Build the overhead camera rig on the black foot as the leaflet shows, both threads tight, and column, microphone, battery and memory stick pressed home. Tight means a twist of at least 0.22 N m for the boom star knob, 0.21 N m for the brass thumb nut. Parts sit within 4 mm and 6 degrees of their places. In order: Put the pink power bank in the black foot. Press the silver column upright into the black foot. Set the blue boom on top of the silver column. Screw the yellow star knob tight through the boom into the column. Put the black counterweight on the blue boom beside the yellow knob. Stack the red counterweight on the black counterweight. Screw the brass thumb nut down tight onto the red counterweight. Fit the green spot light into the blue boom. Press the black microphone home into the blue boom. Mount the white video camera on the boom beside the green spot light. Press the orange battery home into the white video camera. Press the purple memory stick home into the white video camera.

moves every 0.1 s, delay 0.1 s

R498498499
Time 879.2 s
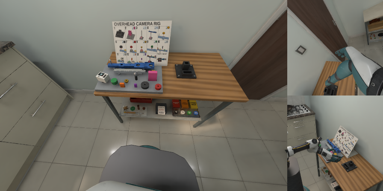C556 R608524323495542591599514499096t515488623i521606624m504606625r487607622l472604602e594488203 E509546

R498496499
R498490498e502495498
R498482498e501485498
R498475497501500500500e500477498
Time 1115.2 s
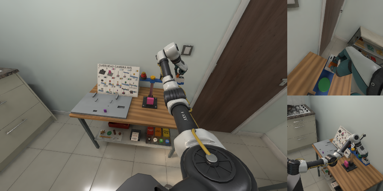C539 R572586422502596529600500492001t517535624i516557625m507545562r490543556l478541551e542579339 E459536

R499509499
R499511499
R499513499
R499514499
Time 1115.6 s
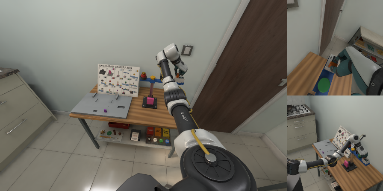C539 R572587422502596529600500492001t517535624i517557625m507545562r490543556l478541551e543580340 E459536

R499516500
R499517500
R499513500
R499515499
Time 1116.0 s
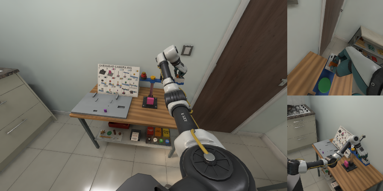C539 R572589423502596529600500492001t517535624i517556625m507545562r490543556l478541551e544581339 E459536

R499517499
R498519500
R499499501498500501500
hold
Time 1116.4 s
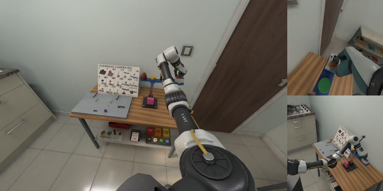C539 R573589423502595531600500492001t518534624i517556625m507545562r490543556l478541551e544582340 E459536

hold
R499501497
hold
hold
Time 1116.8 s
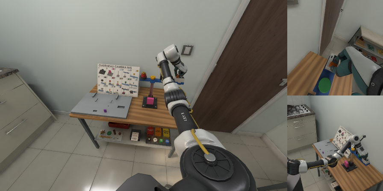C539 R572588422502596529600501492001t516534624i516556625m507545562r490543556l478541551e543580339 E459536

R499500498499500500500
R499499498
R499499498499500500500
hold
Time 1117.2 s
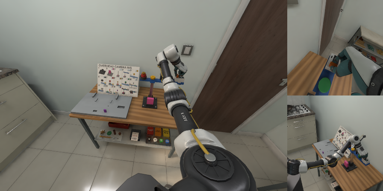C539 R572588422502596528600501492001t516534624i516556625m507545562r490543556l478541551e543580339 E459536

hold
Rt502522491i504477489
R499498498t500508498i501492498
Rt500499500i500501500
R499496498t500497500i500503500
R499491498t500495500i499504500
R499484498t500493500i499508499m500499505r500500503l500500503
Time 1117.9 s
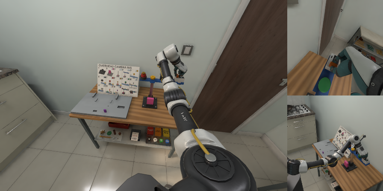C539 R572588422502596528600501492005t516532624i516559626m507545562r490543556l478541551e542580339 E459536

R498478497501498500500t499496500m500499504r500499504l500499503
R494476498503496501500i499504500m500499507r500498507l501498506
R481480499505494501500m500500504
R467484500506491501500r500501503l500500503
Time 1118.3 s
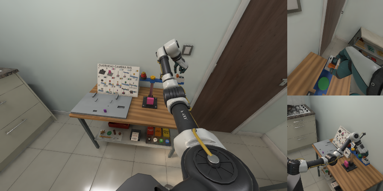C539 R571581422500596529600501495013t516527624i515566625m507543568r490541561l478540555e541576340 E459536

R455491500508489501500m499500502r500500502l500500502
R450496499509487501500l500500502
R447501496509486500500m500500502
R447503495508487500500m500500502r500499501
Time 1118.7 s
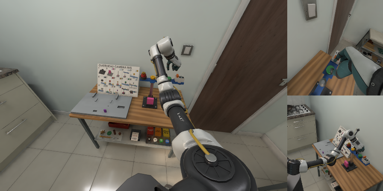C539 R553577423494592539599502511013t515527624i515567626m506543571r490541565l478539559e536582338 E459536

R447505493508487499500m500500502
R448506492507487498500m500500502r500500501
R447508491505487497500
R448509490503487496500m500501501
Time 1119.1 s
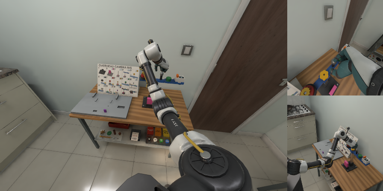C539 R531579421487587547595498530013t515527624i515567626m506543573r490540566l478539559e528593334 E459536

R448511489501487495500
R450511488500488495500
R450512487499488495500
R451512486499487495500
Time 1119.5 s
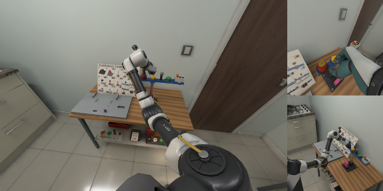C539 R508584417484587547588491547013t515527624i515567625m506544574r490540566l478539559e515600328 E459536

R451514484499487494500
R451515483499488494500
R452516483499488494500
R453517482499487494500
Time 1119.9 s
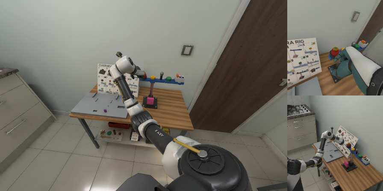C539 R488591411484589542577485562013t515527624i515567625m506544574r490540566l478539559e503604320 E459536

R453519480500487494500
R454519480500488495500
R455520479499488494500
R456522479498488494500
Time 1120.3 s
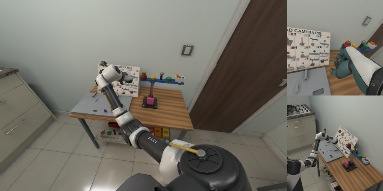C539 R468599403484591539563479575013t515527624i515567625m506544574r490540566l478539559e492608310 E459536

R458524479496488493500
R459526479493487493500
R460528478491487493500
R463530479491487493500
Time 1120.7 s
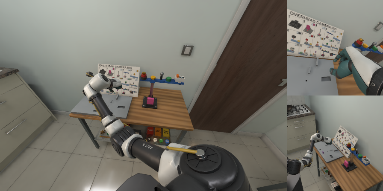C539 R450610394488595530546479586013t515527624i515567625m506544574r490540566l478539559e484609301 E459536

R466534480490487493500
R469536481489487493500
R476535484490488494500
R483534488491490496500
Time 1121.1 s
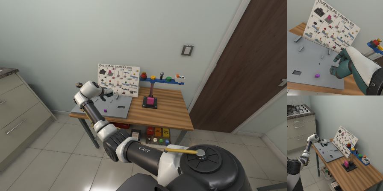C539 R436625386494599514527488596013t515527624i515567625m506544574r490540566l478539559e479608296 E459536

R490530492493492497500
R494524495495493497500
R497518498496495498500
R499514499497497499500
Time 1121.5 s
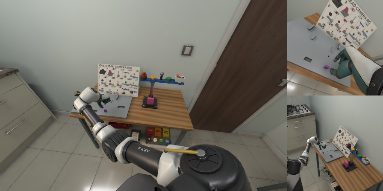C539 R430639382499600502514498599013t515527624i515567625m506544574r490540566l478539559e479607296 E459536

R500507499
hold
hold
hold
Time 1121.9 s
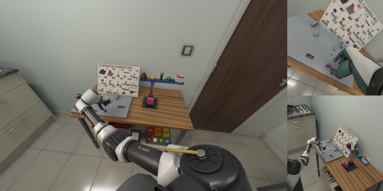C539 R430643382500600500511500599013t515527624i515567625m506544574r490540566l478539559e479607297 E459536

hold
hold
R500499499
hold
R500498499
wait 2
R501505500t500502500i501496499
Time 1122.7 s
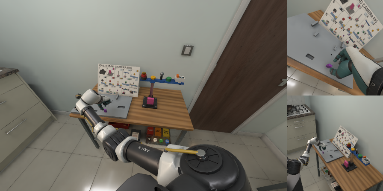C539 R430643382500600500511500599013t515527624i515567625m506544574r490540566l478539559e479607297 E459536

R501512501501499500500t501510498i502489497m500500498r500500498l501500498
R501515501t500504499i501495499m499500500r500500499l501500500
R500512500t499498501i499504501m500500501r500500501
R500509499r500500501
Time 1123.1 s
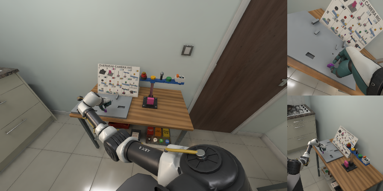C539 R430648383500600500510500599004t516532623i516560624m506544573r490540565l479539559e480608297 E459536

R500508498
hold
hold
R500498499
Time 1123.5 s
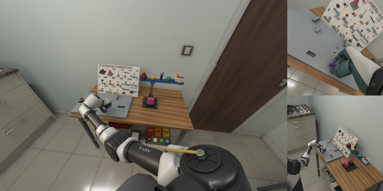C539 R430652382500600500510500599011t515528625i515565625m507544574r490540566l479539559e481609297 E459536

hold
Rt500507500i500496500
hold
Rt500507500i500496500
Rt500506499i500495500
Rt500505499
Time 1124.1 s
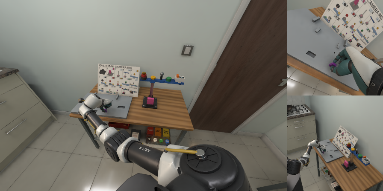C539 R430652383500600500510500599003t515535625i515562625m507544574r490540566l479539559e481609297 E459536

Rt500505500i501495500
Rt501503499i501495499
Rt501512495i502487495m500500497r500500498l500500498
Rt503521491i504479491r500500497
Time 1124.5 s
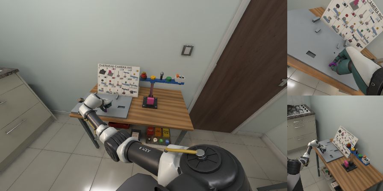C539 R430652383500600500510500599000t515538625i516559626m506544574r490540566l479539559e481609297 E459536

Rt503523490i504478490m500500497r500500497l500500497
R500497499t502523490m500500497r500500497
R500492499m500500497r500500497l501500498
R500486499t503523490m500500497r500500497l501501498
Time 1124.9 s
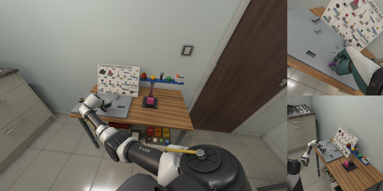C539 R430652383500600500510500599000t515539624i519557625m507544570r490540562l479539556e480609297 E459536

R501479498502500500500m500500497r500500497l500501498
R502474498505500500500
R506467500507500501500t505523490m500500497r500501497l500500498
R510461502509499502500
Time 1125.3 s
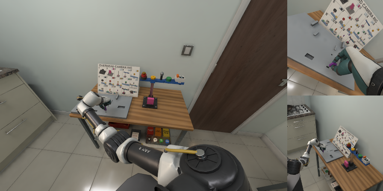C539 R431644383500600504510496599000t514539624i518557625m507544567r490540559l479540554e480609295 E459536

R516455505511500502500t506523490m500500497l500501498
R522454508513500502500
R528453511513500502500m500501498r499501499
R533457513512500502500
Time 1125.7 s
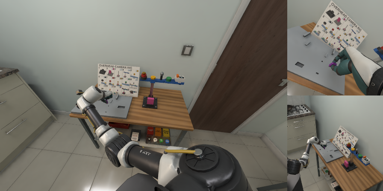C539 R437627386496598519510481598000t514539624i518557625m507544563r490541557l478541552e482613293 E459536

R537458515512500502500
R539461515511500502500t506523490r500502499
R540464515509500502500
R541466516507500501500
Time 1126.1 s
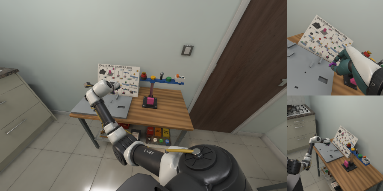C539 R452610393493593535511465593000t515539624i518557625m507545562r490542556l478541551e489617297 E459536

R542468517504500500500
R544469517502501500500
R545470517
R546471517
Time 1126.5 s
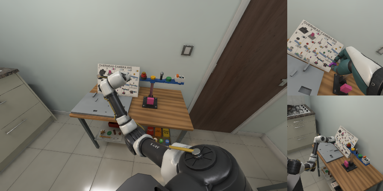C539 R470597401492591542512459591000t515539624i518557625m507545562r490543556l478541551e500617307 E459536

R547473516
R548474516
R548475516
R549476515
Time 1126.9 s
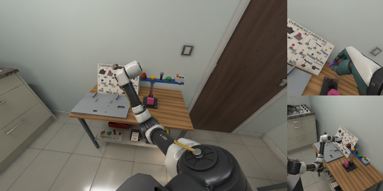C539 R490586408492590542512459591000t515539624i518557625m507545562r490543556l478541551e517612320 E459536

R549478514t507523490
R551479514501499499500
R551481514
R552481513
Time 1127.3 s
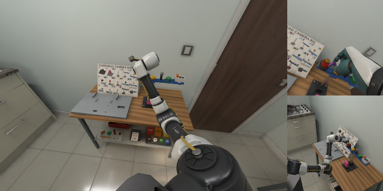C539 R510577415492590542511459590000t516539624i518557625m507545562r490543556l478541551e540604328 E459536

R551482512499500500500
R552483512496500500500
R553485511493500499500
R554487510491500498500
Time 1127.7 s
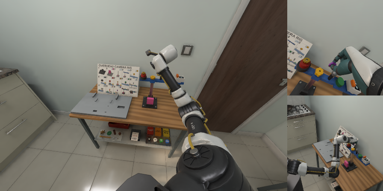C539 R532571422493591540511461592000t517539624i518557625m507545562r490543556l478541551e566590329 E459536

R553489509490500498500
R555491509489500498500
R555495506488500497500
R553501503488500497500
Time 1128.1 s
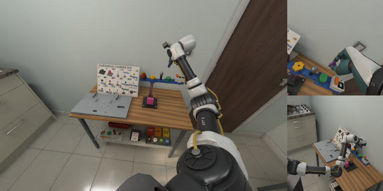C539 R556567426495597526510475596000t517539624i518557625m507545562r490543556l478541551e574577329 E459536

R547507500489500497500
R540513498490500497500
R528517497491500497500
R516519496493500498500
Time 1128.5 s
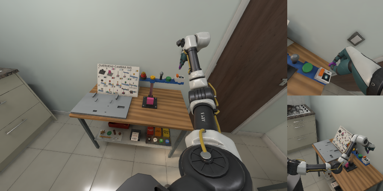C539 R576570426498600509509491599000t517539624i518557625m507545562r490543556l478541551e569571333 E459536

R506518497496500498500
R502515497498500499500
R500508497
hold
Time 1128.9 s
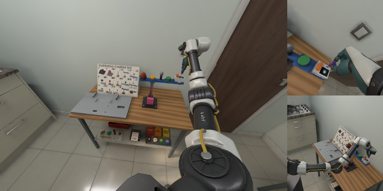C539 R581579426500600502508498600000t517539624i518557625m507545562r490543556l478541551e569572333 E459536

hold
hold
hold
R500498498
R500499498
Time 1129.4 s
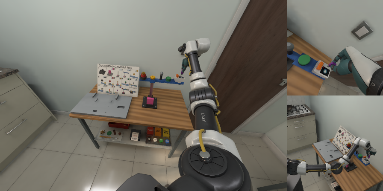C539 R581579426500600502508498600000t517539624i518557625m507545562r490543556l478541551e570572332 E459536

R501501498501500502500
R501503498501500503500
R502504497501499503500
R501503497501499503500
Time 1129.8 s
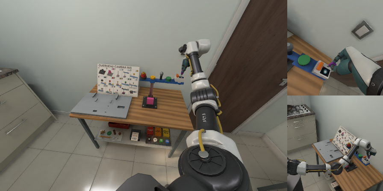C539 R581580426498600502508498600000t517539624i518557625m507545562r490543556l478541551e572572331 E459536

R500502497
R499501497
R499501498
R499502498
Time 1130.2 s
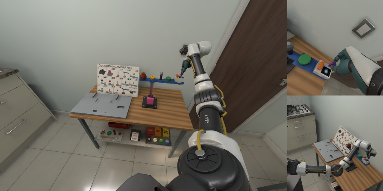C539 R581582426495600503507497600000t517539624i518557625m507545562r490543556l478541551e576572329 E459536

R499503498
R500502497
R500499498
R500498498
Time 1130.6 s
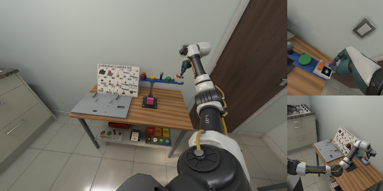C539 R581583426495600503507497600000t517539624i518557625m507545562r490543556l478541551e577572329 E459536

hold
hold
hold
hold
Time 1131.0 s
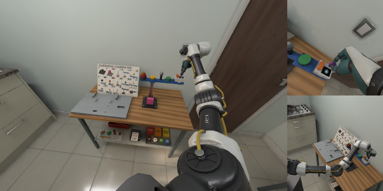C539 R581583426495600503507497600000t517539624i518557625m507545562r490543556l478541551e576572329 E459536

hold
R499501498
R499504498
R500506498
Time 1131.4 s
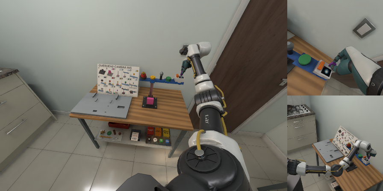C539 R581583426495600503507497600000t517539624i518557625m507545562r490543556l478541551e576572329 E459536

R500507498
R500509498
R499511499
R499511499
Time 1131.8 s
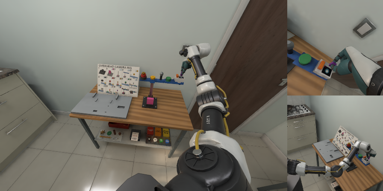C539 R581584426495600504507496600000t517539624i517557625m507545562r490543556l478541551e579572328 E459536

R498512500
R499508500
R499507498t501522491
R499508498
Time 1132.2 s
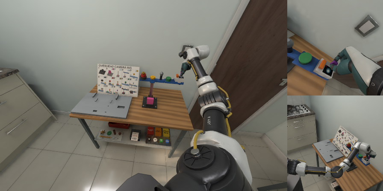C539 R581587426495600503507497600000t520539624i517557625m507545562r490543556l478541551e580572327 E459536

R499510499
R500510499
R499510499
hold
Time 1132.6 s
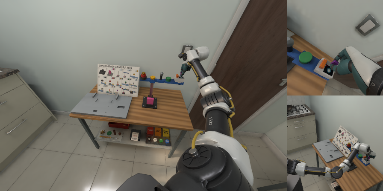C539 R581589427495600504507496600000t520539624i517557625m507545562r490543556l478541551e583571325 E459536

R499508500t500521491i503478490
hold
hold
hold
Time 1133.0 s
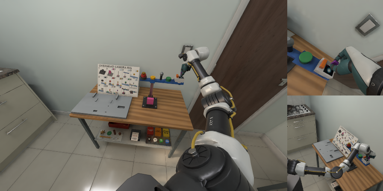C539 R582589427495600504507496600000t519539624i516557625m507545562r490543556l478541551e583571325 E459536

R500503499500500500500
R500500499t499521491
R500500499500500500500
hold
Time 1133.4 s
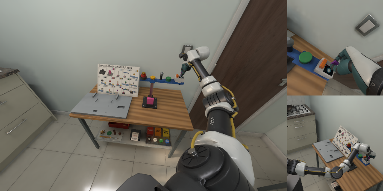C539 R581588426495600504507496600000t519539624i516557625m507545562r490543556l478541551e584570324 E459536

hold
R499498498
hold
hold
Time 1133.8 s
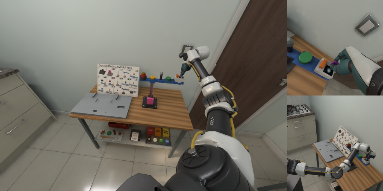C539 R581588426495600504507496600000t519539624i516557625m507545562r490543556l478541551e584571324 E459536

Rt498522491i504478490
R500499497
R499498497
R499499498
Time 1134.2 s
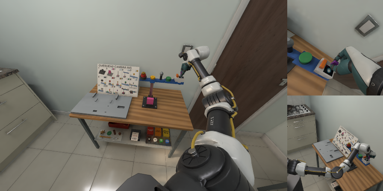C539 R581588426495600504507496600000t518539624i517557625m507545562r490543556l478541551e584571324 E459536

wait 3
Rt499512495i501487495
Rt500501500i500499500
Rt500498500i500502500
Rt500496500i500504500
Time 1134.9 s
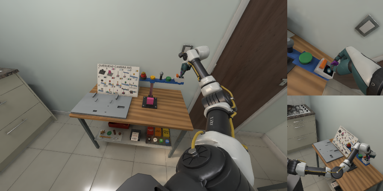C539 R581588426495600504507496600000t518537624i517558626m507545562r490543556l478541551e583571325 E459536

Rt499492500i500507500m500500502r500499502l500499502
Rt498492500i499506500m500500504r500498504
Rt498495500i499503500m500499509r500497505l501498505
Rm500498508r500499506l501499503
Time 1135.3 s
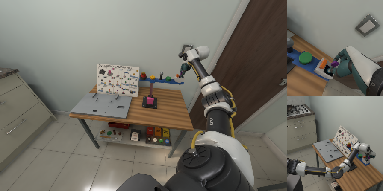C539 R581588426495600504507496600010t517530624i516565625m507545565r490541559l478540553e583571324 E459536

Rt499500500i499500500m500499504
R500498497m500500502r500500504l500500502
Rm500500502r500500502
Rr500500502l500500502
Rm499500502l500500502
